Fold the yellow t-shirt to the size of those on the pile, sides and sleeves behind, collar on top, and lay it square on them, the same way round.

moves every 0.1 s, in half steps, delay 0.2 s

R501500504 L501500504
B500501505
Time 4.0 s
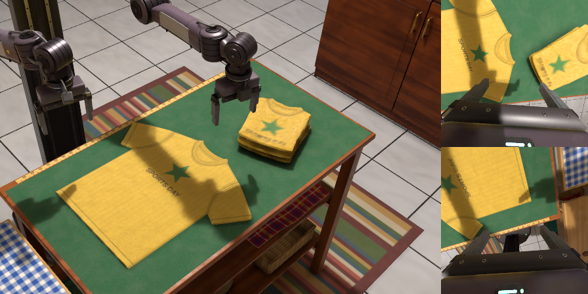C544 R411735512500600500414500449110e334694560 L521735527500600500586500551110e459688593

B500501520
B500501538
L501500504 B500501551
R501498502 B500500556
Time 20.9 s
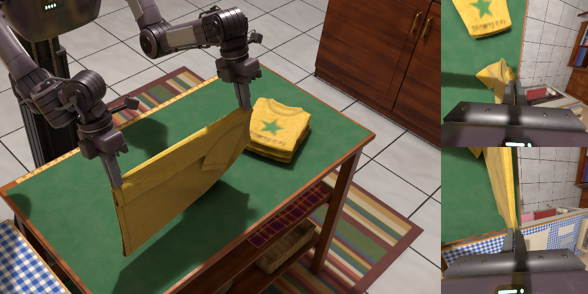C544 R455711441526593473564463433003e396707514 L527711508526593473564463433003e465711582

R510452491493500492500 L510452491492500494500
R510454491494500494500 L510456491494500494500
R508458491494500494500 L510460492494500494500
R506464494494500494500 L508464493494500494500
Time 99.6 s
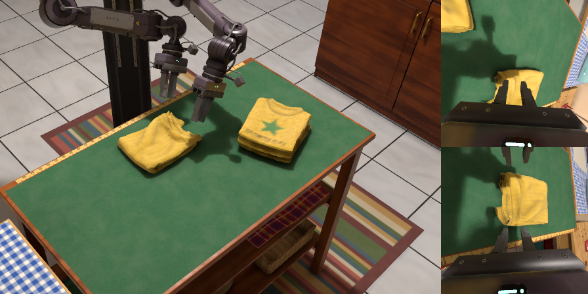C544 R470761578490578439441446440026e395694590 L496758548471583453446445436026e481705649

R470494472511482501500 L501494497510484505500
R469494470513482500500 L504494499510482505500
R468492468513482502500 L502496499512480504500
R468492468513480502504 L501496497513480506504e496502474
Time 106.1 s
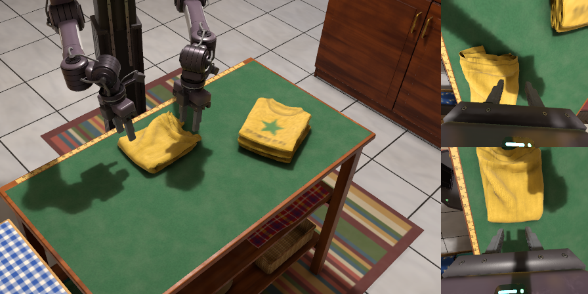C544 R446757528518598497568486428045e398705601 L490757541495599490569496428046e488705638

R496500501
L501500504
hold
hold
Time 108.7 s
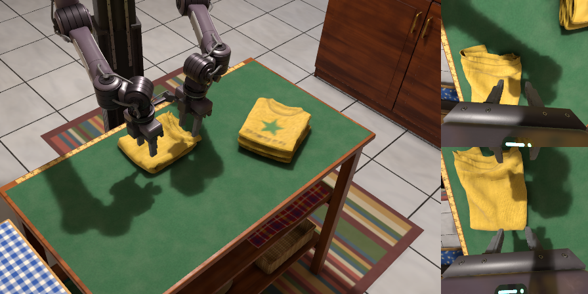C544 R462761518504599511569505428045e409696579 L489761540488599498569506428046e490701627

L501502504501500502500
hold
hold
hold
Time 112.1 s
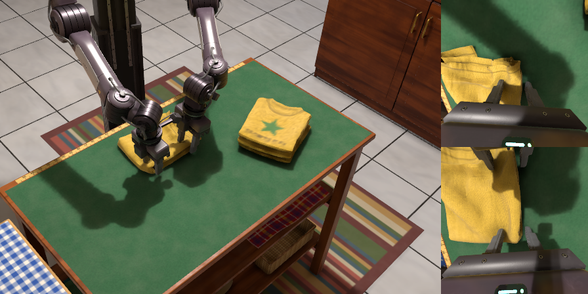C544 R465777517502599514569509428045e409691571 L488777540487599499568509428046e498700626

hold
R499502504 L499504503
R497502505
R497504505 L499504504
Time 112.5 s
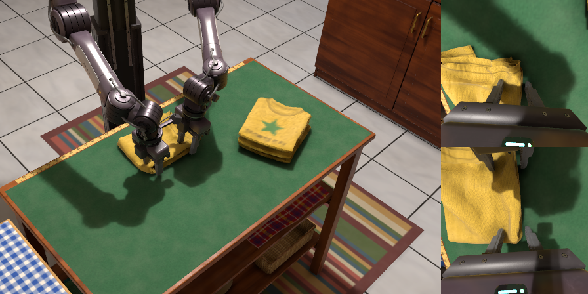C544 R465778517502599514569509428045e409691570 L488778540487599500568509428046e498700625

hold
R499502504 L499504504
R500504506 L499506504
R500504506500500500497 L499506504500500500496
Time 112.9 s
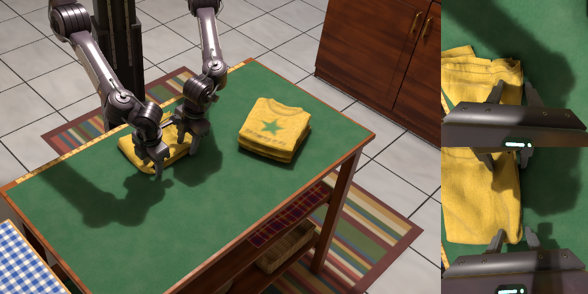C544 R465778517502599514569509428045e409691570 L488779540487599499568509428046e498700625

R498504507
R496504508500500500492 L497506505500500500491
R494504508 L496506508
R496504508498500501493 L498504507498498501495
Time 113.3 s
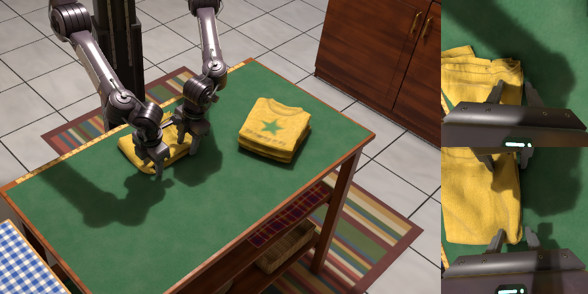C544 R465779517502599514569509428045e409691570 L488779540487599500568509428046e498700625

R496504508 L497506505
R496504508500500500495 L497508505500500500494
L496506508
R498504507500500500495 L498506507499500498495
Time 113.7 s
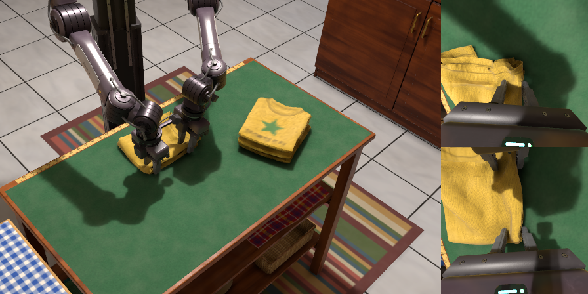C544 R464779518501599513569509428032e409691571 L487779541486599499569509428032e498700626

R496506508 L498508507
R496506508499500498494 L498508507500500500494
R496504508 L496506508
R496506508500502500494 L498508507500500500494
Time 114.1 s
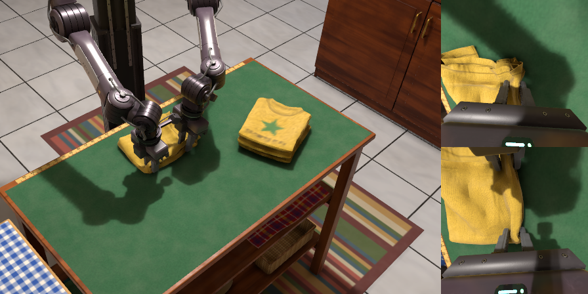C544 R464779519501599514569509428023e408692571 L487779541487599499568509428023e498701626

R496506508 L498508507
R495506510500500500496 L498506507500500500495
R495508510 L496506508
R494508508500500500495 L496508508500498500495
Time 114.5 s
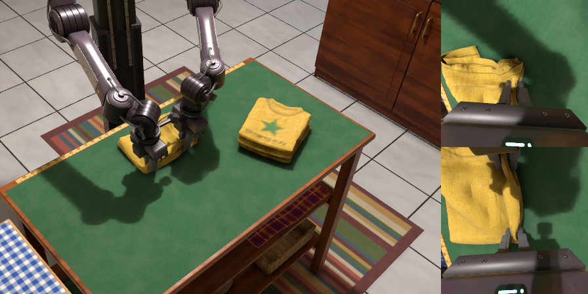C544 R463779519501599514569509428013e408693572 L486779542486599500568509427013e497701627

R493506511501500502495 L497508509500498500495
R491506511 L495508510500500500500
R493508511
L497508509
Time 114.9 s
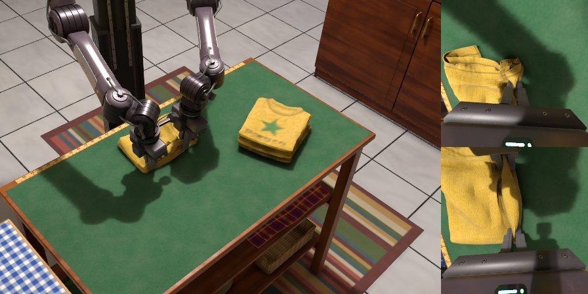C544 R463779520502599513569508428006e407693572 L486779542487599499569509428007e497701628

hold
hold
L497510509
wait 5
R493502511500500500500 L495504510500500500500
R491496511497500499500 L495498510499500498500
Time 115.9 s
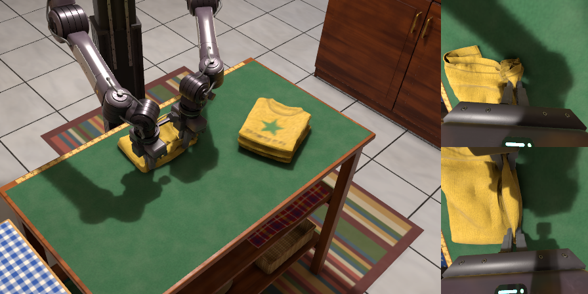C544 R463779520502599513569508428006e406694573 L486779542487599499569508428007e497701628

R492490509497500499500 L495492510497500499500
R496486508497500499500 L497488509497500499500
R498482507497500497500 L499484509497500497500
R498480507497500497500 L500482506497500497500
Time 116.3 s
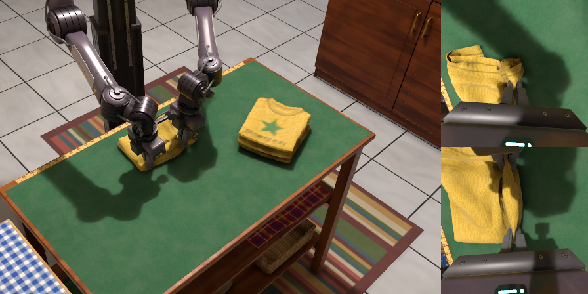C544 R462777521503599512569507428006e405696575 L485777543488599498569507428007e497702630

R498480507497500497500 L498480507497500497500
R497480505496500495500 L498480507497500497500
R496480506496500495500 L498480507497500497500
R496480506495500497500 L497480505497500497500
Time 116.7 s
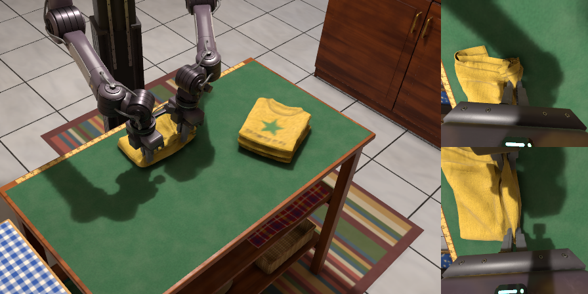C544 R461773521505599510569504428006e403698579 L484773544490599495569503428007e496703633

R498482507495500497500 L500482506497500497500
R498484507497500497500 L499484504495500497500
R497486505 L499486504497500497500
R499488504497500499500 L500490506
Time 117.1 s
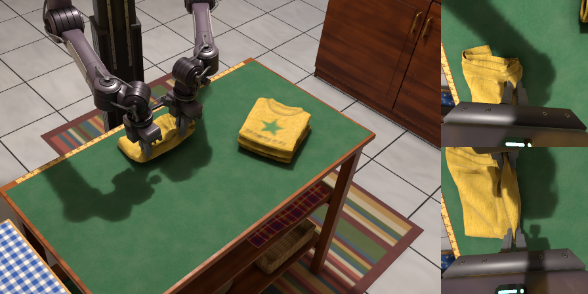C544 R461769522508599506569499428006e401700582 L484769545493599493569500428007e495704636

R499494504 L499494504497500499500
hold
hold
hold
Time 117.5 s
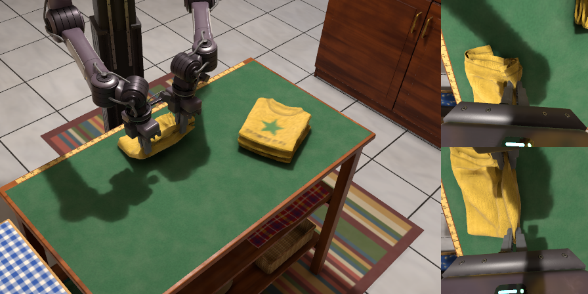C544 R460766522509599505569497428006e401701584 L484766545495599491569497428007e495705637

hold
Le486500490
Le476502497
Le478500497
Le484498495
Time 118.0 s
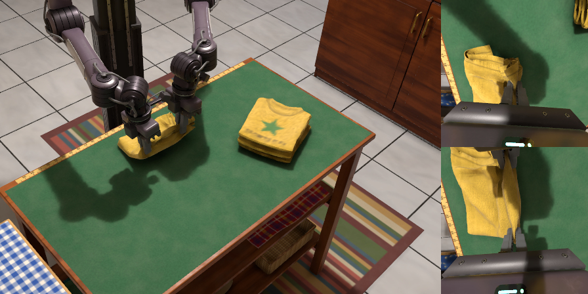C544 R460766522509599505569497428006e401701584 L484766545495599491569497428007e494705638

Le487498492
Le488498489
hold
R501500502e499492479 Le491498486
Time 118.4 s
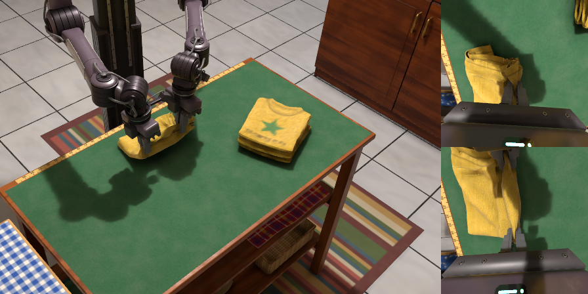C544 R460766522509599505569497428006e401701584 L484766545495599491569497428007e489706642

Re494486464
Re491482453
Re489480449
R501500504e487476447
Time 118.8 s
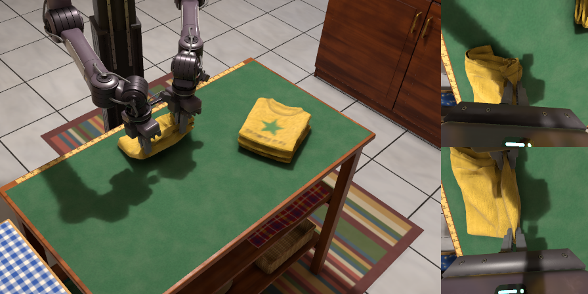C544 R460766522509599505569497428006e400700582 L484766545494599491569497428007e487706643

Re485474448
Re485472448
Re486470450
Re486470452
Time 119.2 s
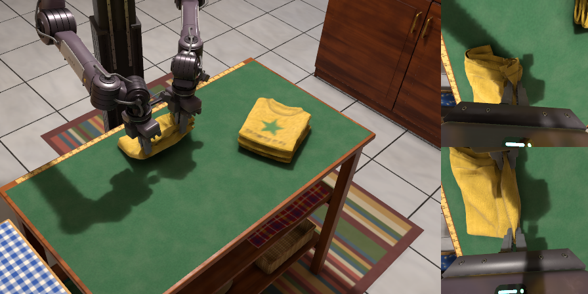C544 R460766522509599505569497428006e397696573 L484766545495599491569497428007e487706643

Re487468454
Re487466456
Re490464457
Re493464460
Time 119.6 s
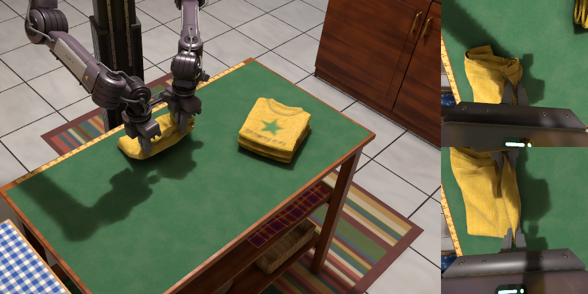C544 R460766522509599505569497428006e393691565 L484766545495599491569497428007e487706643

Re496464463
Re496462463
Re499460465
Re502460468
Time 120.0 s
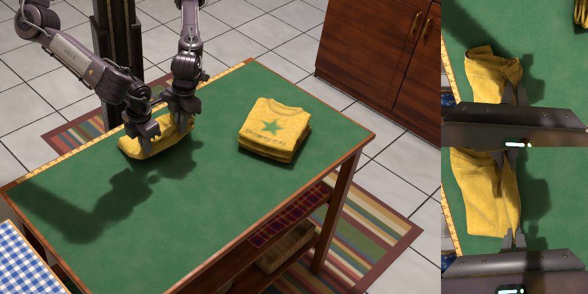C544 R460766522509599505569497428006e391684557 L484766545495599491569497428007e487706643

Re504460469
Re505460471
Re508460474
R499496504499500498500e506466479 L499498504
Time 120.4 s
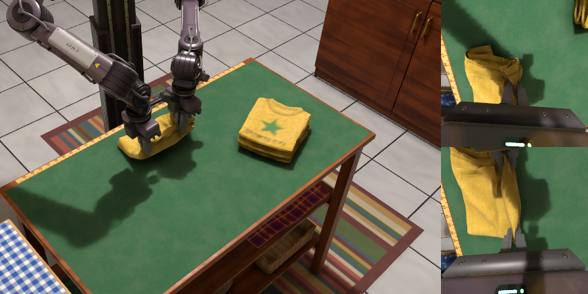C544 R460766522509599505569497428006e390677550 L484766545495599491569497428007e487706643

R494490508e491476486 L496492508499500498500
R489484512497500497500 L492484513497500497500
R490478514496500495500 L490478516495500497500
R489476516496500495500 L489476516495500497500
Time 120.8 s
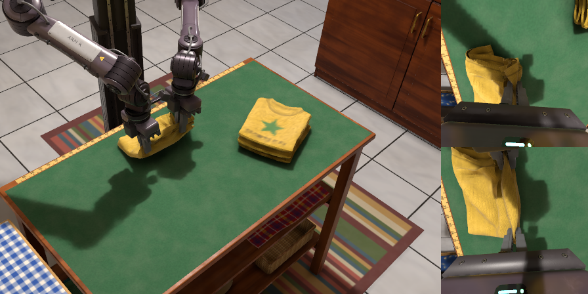C544 R460765523510599505569496428006e389670545 L483765545495599491569496428007e487706643

R489472516494500496500 L490474514496500495500
R490470514494500496500 L490472514496502495500
R489468512494500496500 L492468513494502496500
R490466514494500496500 L492466513494500494500
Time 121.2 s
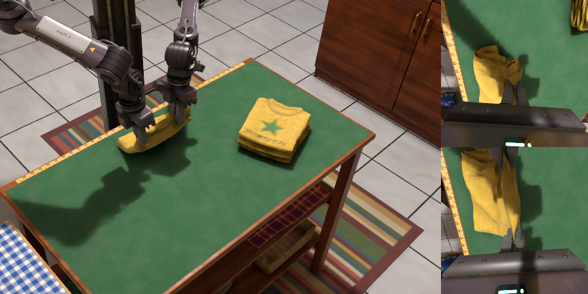C544 R457759526514599501569491428006e380669545 L481760548498599487569492428007e489707648

R493464511494500496500 L493464511494500494500
R496462508494500494500 L498464507494500494500
R501462504493500492500 L501462504494500494500
R503462501493500492500 L503460503492500494500
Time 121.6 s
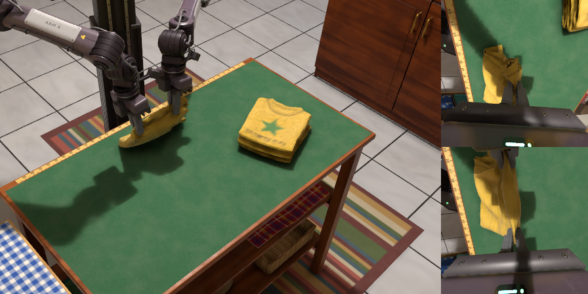C544 R455752528518598497568485428006e373666545 L479752550502598483568486428007e493707651

R504460499491500492500 L503460501491500492500
R504460501491500492500 L504460501493500492500
R504460501492500494500 L508460499493500492500
R506460498492500494500 L506462498491500492500
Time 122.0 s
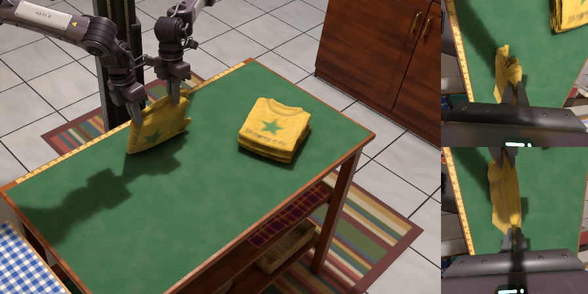C544 R455743527524597491567477429006e367664545 L479743550507597477567478429007e498706652

R507460496493500492500 L507462496491500492500
R507462496493500492500 L509464495493500492500
R509464495494500494500 L509464495494500494500
R511466494494500494500 L509466495492500494500
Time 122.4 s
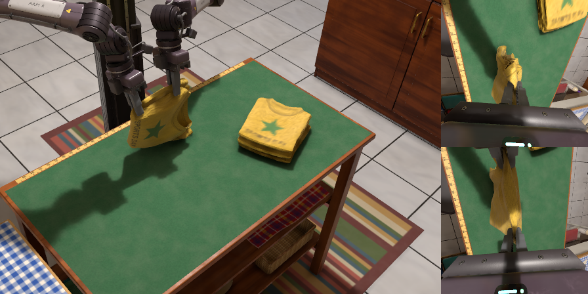C544 R456734526529595485566469431005e364661545 L480734549513595471565470431007e504705650

R511470496494500494500 L511470496494500494500
R511472496494500494500 L513474496494500494500
R509474495494502496500 L511476494494500496500
R507480496495500497500 L507480496497500497500
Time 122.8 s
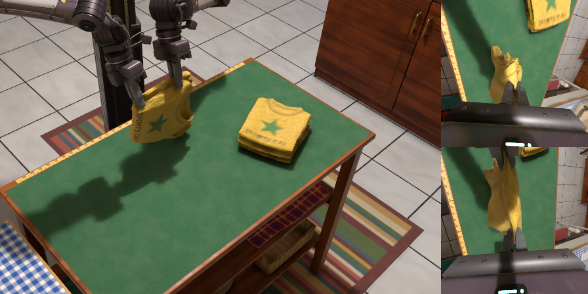C544 R458726524534592481564463433005e362659545 L482726547518593467564463432007e508704647

R504490499497500499500 L506490498
hold
L501502504
hold
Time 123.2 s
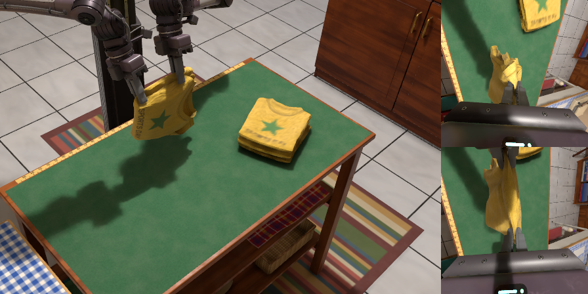C544 R459722523536591478563459434005e362658544 L483722546520591464563460433007e509704644

hold
hold
hold
L504502505
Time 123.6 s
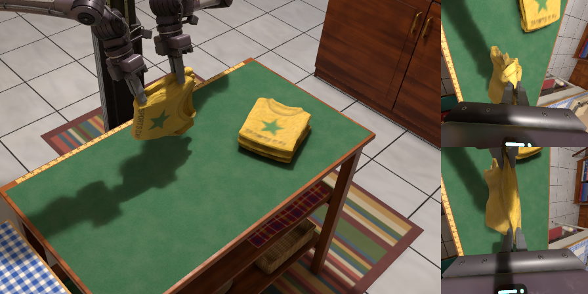C544 R459722523536591478563459434005e362658544 L483722546520591464563460433007e509704644

hold
hold
L501502504
hold
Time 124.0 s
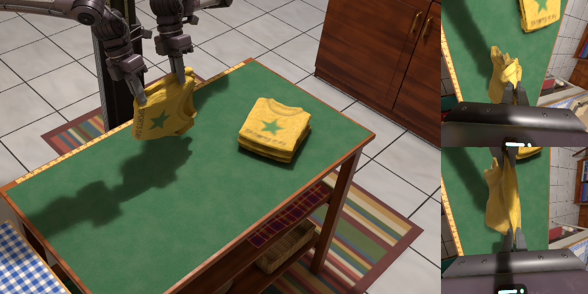C544 R459722523536591478563459434005e362658544 L483722546520591464563460433007e509704645

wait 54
B500500501
B500500508
B500500521
B500500535
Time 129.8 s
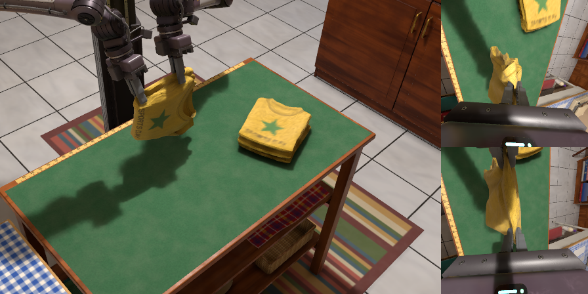C544 R459722523536591478563459434005e362658544 L483722546520591464563460433007e509704645

B500500547
R504500505 B500500556
B500500564
B500501568
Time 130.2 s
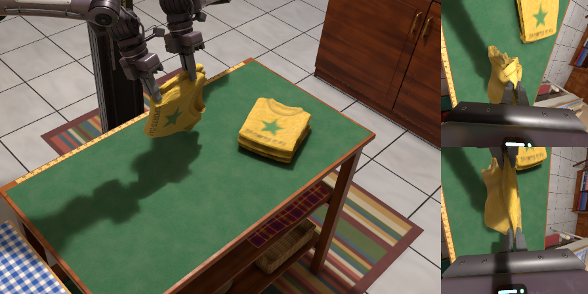C544 R472722526538591482569459440005e372658538 L493722551523591466569460440007e509704653

B500501571
B500500572
B500500570
B500500565
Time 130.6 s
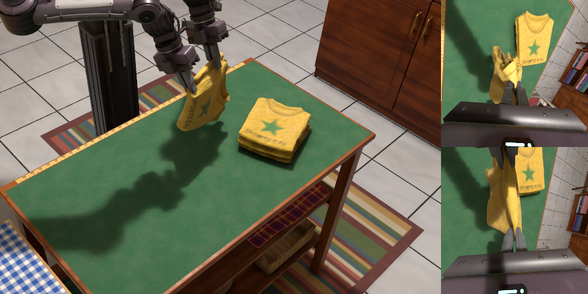C544 R495721537541590490579459456005e398658528 L511722567530591472580460455007e506704669

B500500557
B500500547
L497500499499498498500 B500501536
L503504495 B500502523
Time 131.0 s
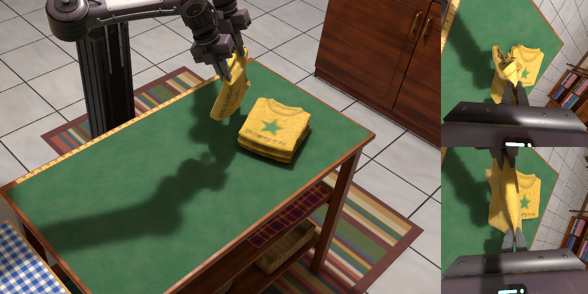C544 R518722553542591498587459473005e423658524 L527722585535591478587460472007e500704683

B500501510
hold
hold
hold
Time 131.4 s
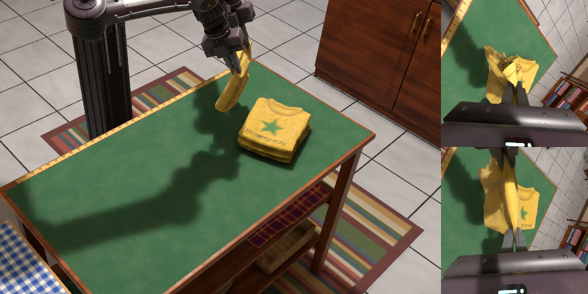C544 R524721560542591501589459479005e432658524 L531722593537591481589459480007e499703688

hold
hold
hold
hold
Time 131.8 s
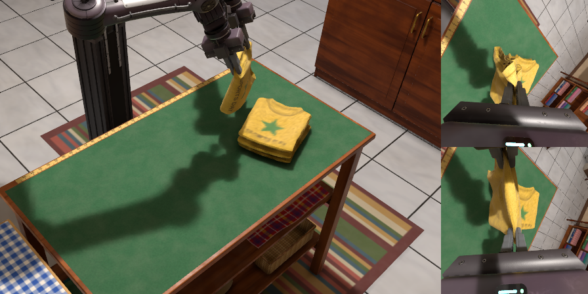C544 R523721560542591501589459479005e432658524 L531722592537591481589459479007e499703687

hold
hold
hold
hold
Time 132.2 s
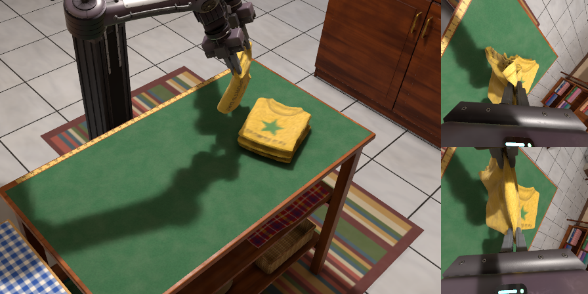C544 R524722560542591501589459479005e432658524 L531722592537591481589459479007e499703687

hold
hold
hold
hold
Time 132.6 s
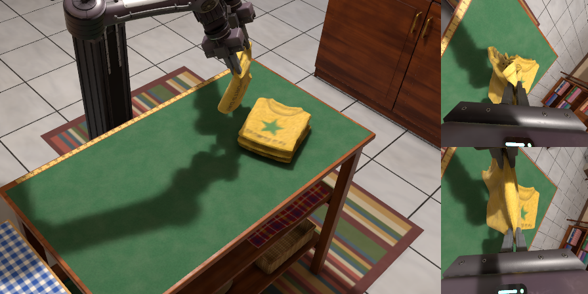C544 R523721560542591501589459479005e432658524 L531722592537591481589459479007e499703687

hold
hold
hold
hold
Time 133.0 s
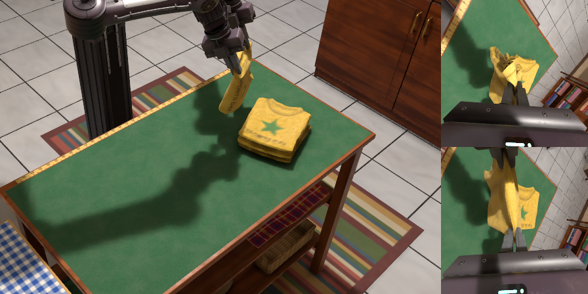C544 R523721560542591501589459479005e432658524 L531722592537591481589459479007e499703687

hold
hold
hold
hold
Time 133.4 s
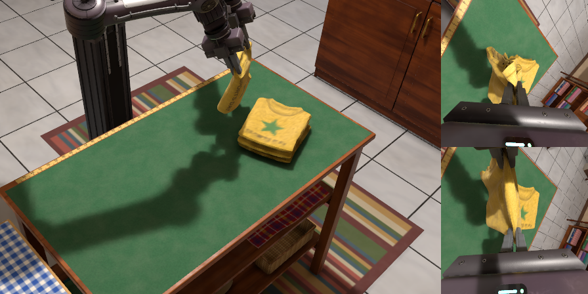C544 R524721560542591501589459479005e432658524 L531722592537591481589459479007e499703687

hold
hold
hold
hold
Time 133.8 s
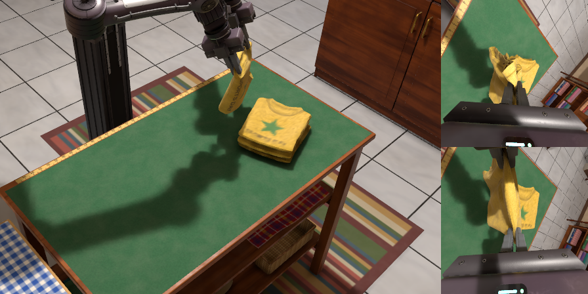C544 R524721560542591501589459479005e432658524 L531722592537591481589459479007e499703687

hold
hold
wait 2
R508498493500504500500 L511500494500502500500
R515494487499506498500 L517496488499504498500
